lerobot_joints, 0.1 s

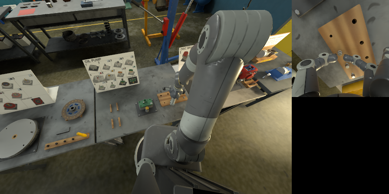R joints -7 23 -8 133 1 28 -8, 441 -2 46, 0 0 -100, 99 -11 0, 15, tips 0 -20 158, 30 125 157, 0 18 161, -30 124 157. Torso joints 759. Base. Head 8 60. Camera 7 166 791, 50 7 -87, 14 -99 0
{"j1.pos": -7.1, "j2.pos": 23.0, "j3.pos": -8.1, "j4.pos": 133.4, "j5.pos": 0.8, "j6.pos": 28.1, "j7.pos": -8.4, "grip.pos": 10, "thumb_x.pos": 0.0, "thumb_y.pos": -19.9, "thumb_z.pos": 157.7, "index_x.pos": 30.3, "index_y.pos": 124.5, "index_z.pos": 157.0, "middle_x.pos": 0.0, "middle_y.pos": 18.1, "middle_z.pos": 160.6, "ring_x.pos": -30.3, "ring_y.pos": 124.4, "ring_z.pos": 157.3, "t1.pos": 758.7, "forward.pos": 0.0, "left.pos": 0.0, "turn_left.pos": 0.0, "pan.pos": 8.0, "tilt.pos": 60.0}

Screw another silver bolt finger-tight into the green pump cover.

{"j1.pos": -6.7, "j2.pos": 24.1, "j3.pos": -7.7, "j4.pos": 133.5, "j5.pos": 1.6, "j6.pos": 26.5, "j7.pos": -8.3, "grip.pos": 10, "thumb_x.pos": 0.0, "thumb_y.pos": -20.5, "thumb_z.pos": 157.9, "index_x.pos": 30.3, "index_y.pos": 123.8, "index_z.pos": 157.6, "middle_x.pos": 0.0, "middle_y.pos": 18.2, "middle_z.pos": 160.7, "ring_x.pos": -30.3, "ring_y.pos": 123.6, "ring_z.pos": 157.5, "t1.pos": 758.7, "forward.pos": 0.1, "left.pos": 0.0, "turn_left.pos": 0.0, "pan.pos": 8.0, "tilt.pos": 59.9}
